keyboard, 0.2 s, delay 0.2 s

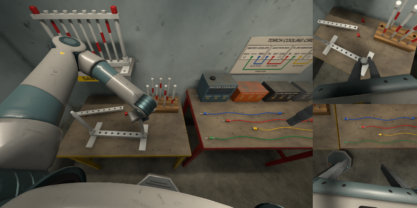R 583 346 194, 0 100 0, 99 0 -15, 128. L -103 543 352, -23 90 37, 86 0 52, 24. Base. Camera 827, 0 76 65, 100 0 0

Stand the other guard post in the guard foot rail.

L> f7 x24
